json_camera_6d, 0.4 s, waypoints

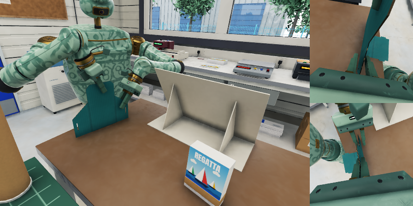R -214 -56 684, 27 72 65, 68 34 -66, 1. L -159 9 770, -48 87 -4, -67 -34 65, 22. Base. Camera 429, 3 -90 -43
{"right": {"position": [-0.214, -0.056, 0.684], "rotation": [0.687, -0.611, 0.393, 0.676, 0.338, -0.655], "gripper": 0.001}, "left": {"position": [-0.159, 0.009, 0.770], "rotation": [-0.557, -0.346, -0.755, -0.675, -0.342, 0.654], "gripper": 0.022}, "base": [0.000, 0.000, 0.000]}

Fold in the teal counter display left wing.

{"right": {"position": [-0.213, -0.051, 0.687], "rotation": [0.681, -0.624, 0.384, 0.678, 0.338, -0.653], "gripper": 0.000}, "left": {"position": [-0.158, 0.011, 0.770], "rotation": [-0.556, -0.346, -0.756, -0.676, -0.340, 0.654], "gripper": 0.022}, "base": [0.000, 0.000, 0.000]}
